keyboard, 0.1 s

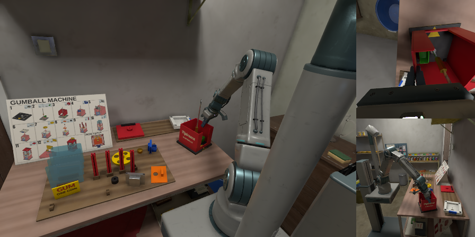R 205 502 936, -24 94 24, -72 0 -70, 3. Base. Camera 615, 4 45 89, 100 -9 0

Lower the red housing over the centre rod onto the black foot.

> z30
